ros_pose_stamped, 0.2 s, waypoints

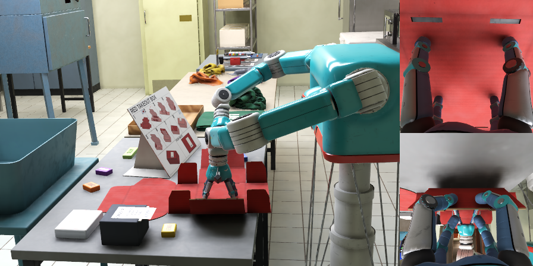R 436 -255 92, -1 63 -78, -71 54 45, 40, tips 0 -27 123, 27 0 123, 0 27 123, -26 0 123. L 434 32 13, 0 0 -100, 69 72 0, 126, tips 0 73 124, 73 0 124, 0 -73 123, -73 0 123. Base. Camera 333 1661 714, 9 -96 -28, -100 -8 -4
right_pose: {position: {x: 0.4362, y: -0.2550, z: 0.0918}, orientation: {x: -0.365, y: 0.870, z: 0.309, w: 0.122}}
right_gripper: {position: 0.0403}
right_thumb: {thumb_x: 0.0000, thumb_y: -0.0270, thumb_z: 0.1233}
right_index: {index_x: 0.0273, index_y: 0.0000, index_z: 0.1234}
right_middle: {middle_x: 0.0000, middle_y: 0.0267, middle_z: 0.1233}
right_ring: {ring_x: -0.0265, ring_y: 0.0000, ring_z: 0.1231}
left_pose: {position: {x: 0.4343, y: 0.0319, z: 0.0126}, orientation: {x: -0.371, y: -0.928, z: -0.001, w: 0.000}}
left_gripper: {position: 0.1261}
left_thumb: {thumb_x: 0.0000, thumb_y: 0.0725, thumb_z: 0.1238}
left_index: {index_x: 0.0726, index_y: 0.0000, index_z: 0.1239}
left_middle: {middle_x: 0.0000, middle_y: -0.0727, middle_z: 0.1234}
left_ring: {ring_x: -0.0728, ring_y: 0.0000, ring_z: 0.1233}
base: {forward: 0.0000, left: 0.0000, turn_left: 0.000}

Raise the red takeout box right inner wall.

right_pose: {position: {x: 0.4363, y: -0.2355, z: 0.1132}, orientation: {x: -0.368, y: 0.879, z: 0.283, w: 0.110}}
right_gripper: {position: 0.0402}
right_thumb: {thumb_x: 0.0000, thumb_y: -0.0256, thumb_z: 0.1234}
right_index: {index_x: 0.0265, index_y: 0.0000, index_z: 0.1235}
right_middle: {middle_x: 0.0000, middle_y: 0.0262, middle_z: 0.1234}
right_ring: {ring_x: -0.0263, ring_y: 0.0000, ring_z: 0.1231}
left_pose: {position: {x: 0.4327, y: 0.0325, z: -0.0004}, orientation: {x: -0.372, y: -0.928, z: 0.000, w: -0.001}}
left_gripper: {position: 0.1173}
left_thumb: {thumb_x: 0.0000, thumb_y: 0.0668, thumb_z: 0.1260}
left_index: {index_x: 0.0654, index_y: 0.0000, index_z: 0.1263}
left_middle: {middle_x: 0.0000, middle_y: -0.0694, middle_z: 0.1243}
left_ring: {ring_x: -0.0688, ring_y: 0.0000, ring_z: 0.1249}
base: {forward: -0.0005, left: 0.0000, turn_left: 0.000}
